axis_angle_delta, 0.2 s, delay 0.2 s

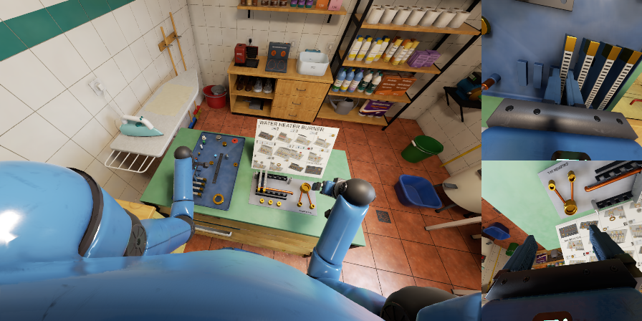R 442 -266 1106, 43 -6 -90, 14 99 0, 94. L 465 367 915, 0 0 -100, -100 -5 0, 11. Base. Camera 101 16 1718, 55 13 -82, 23 -97 0

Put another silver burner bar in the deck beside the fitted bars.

right position: 0.0 0.0 0.0
left position: 0.0 -0.4 3.0; rotation: -0.07 -0.05 -1.00 0.6; gripper: 0.0
base: 0.0 0.0 0.0
